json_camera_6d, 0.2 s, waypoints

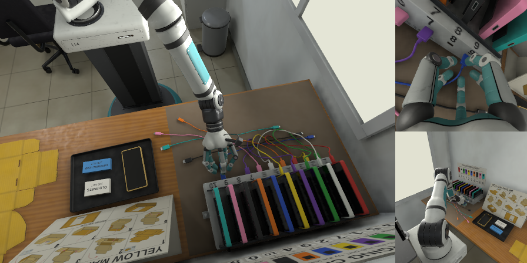R 87 135 746, 17 95 27, -97 11 24, 38, tips 0 -27 146, 25 -8 147, 16 22 146, -15 21 147, -25 -8 147. Base. Camera 1599, -2 -39 -92
{"arm": {"position": [0.087, 0.135, 0.746], "rotation": [-0.196, 0.297, -0.935, -0.966, 0.105, 0.236], "gripper": 0.038, "thumb": [0.000, -0.027, 0.146], "index": [0.025, -0.008, 0.147], "middle": [0.016, 0.022, 0.146], "ring": [-0.015, 0.021, 0.147], "little": [-0.025, -0.008, 0.147]}, "base": [0.000, 0.000, 0.000]}

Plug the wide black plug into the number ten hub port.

{"arm": {"position": [0.086, 0.131, 0.737], "rotation": [-0.195, 0.298, -0.934, -0.966, 0.105, 0.235], "gripper": 0.036, "thumb": [0.000, -0.026, 0.146], "index": [0.025, -0.008, 0.146], "middle": [0.016, 0.021, 0.147], "ring": [-0.016, 0.022, 0.147], "little": [-0.025, -0.008, 0.147]}, "base": [0.000, 0.000, 0.000]}
